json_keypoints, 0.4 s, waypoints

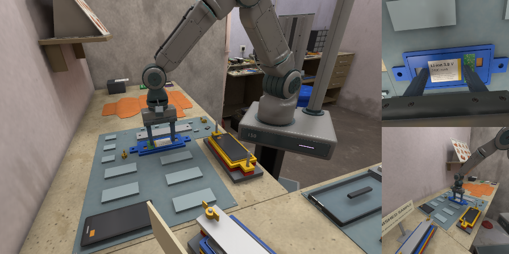R 438 -332 24, 0 0 -100, 72 -70 0, 66. Base. Camera 879 37 371, -77 -43 -47, -47 88 -4
{"arm": {"points": [437.2, -332.3, 143.9, 406.8, -301.8, 23.8, 468.7, -361.8, 23.9]}, "base": [0.0, 0.0, 0.000]}

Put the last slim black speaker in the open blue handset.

{"arm": {"points": [433.6, -329.7, 153.7, 401.9, -299.6, 34.0, 464.4, -359.0, 33.5]}}
